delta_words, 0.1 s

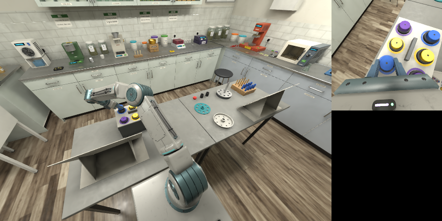R -352 577 623, 34 80 49, 82 0 -58, 40. Base. Camera 1623, 0 71 71, 100 0 0

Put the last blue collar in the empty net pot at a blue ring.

R left 2 down 6 away 3 tipaway 0 close 6 B500500500
